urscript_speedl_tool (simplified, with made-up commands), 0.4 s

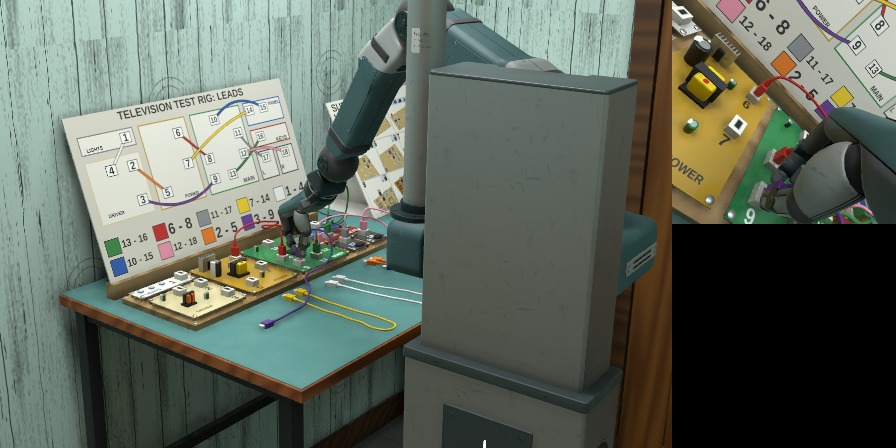R -76 641 1801, 5 99 10, -70 -4 71, 2, tips 15 34 125, 16 58 126, 7 45 63. Base. Camera 698, 0 31 95, 100 0 0

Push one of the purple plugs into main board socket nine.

speedl(in_tool([-0.001, -0.005, 0.004, -0.08, -0.07, -0.05]), a=5)
rq_move(255)
set_thumb([0.002, 0.008, -0.004])
set_index([0.003, -0.008, -0.005])
set_middle([0.000, 0.000, 0.000])
set_base([0.000, 0.000, 0.000])
